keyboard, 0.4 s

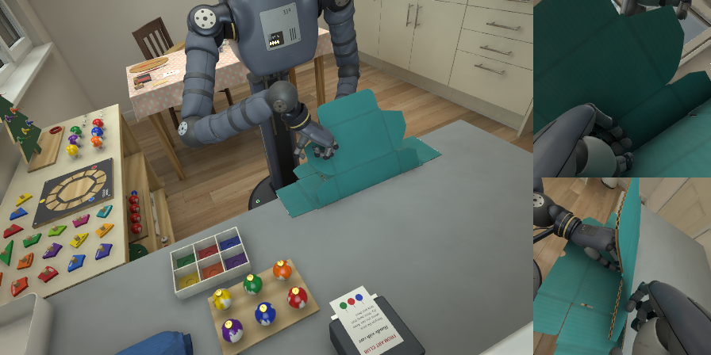R 41 530 668, -21 98 -2, 97 21 9, 32, tips 15 14 109, 15 79 110, 6 43 75, -10 40 66, -21 39 60. L 192 629 722, 20 56 -80, -15 83 54, 5, tips 15 -38 124, 21 -58 125, 4 -57 126, -13 -58 122, -28 -60 110. Base. Camera 1410, -12 65 75, 98 17 0

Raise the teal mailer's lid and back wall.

R> d23 f46 s19 q8 L> r1 z33 thumb 0 -2 0
